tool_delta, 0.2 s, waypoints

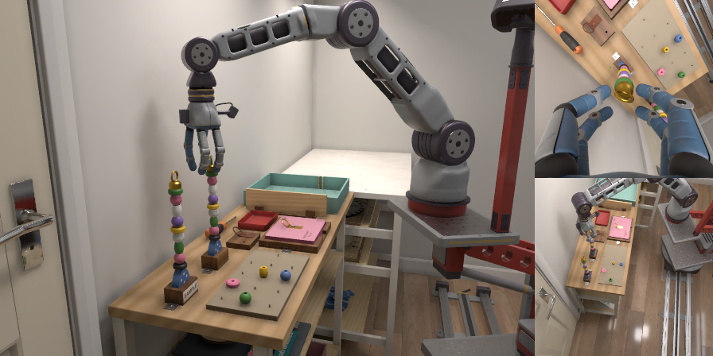R -150 207 980, 0 100 0, 53 0 -85, 34, tips 18 -25 146, 18 25 146, -18 25 146, -18 -25 146. Base. Camera 1243, 0 24 97, 100 1 0

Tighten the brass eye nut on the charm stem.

R502509500500500443499t500500500i500500500m500499500r500500500 B500500500
